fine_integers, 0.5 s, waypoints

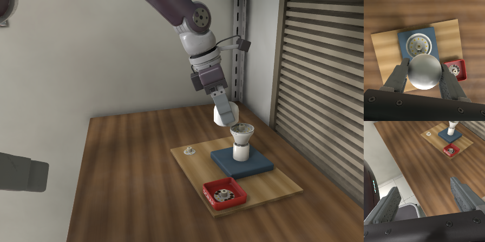R 277 -10 267, 24 74 -63, 97 -20 13, 94. L 558 392 163, 33 0 -94, 0 -100 0, 56. Camera 482 -258 434, -4 91 -41, 100 2 -4
27678,-993,26727,-18818,-16343,-10154,9400,55832,39238,16269,-30918,7,-5321,5550

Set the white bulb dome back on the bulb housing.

27701,-979,26710,-18807,-16348,-10153,9400,60056,40887,15171,-30888,23,-5351,4988
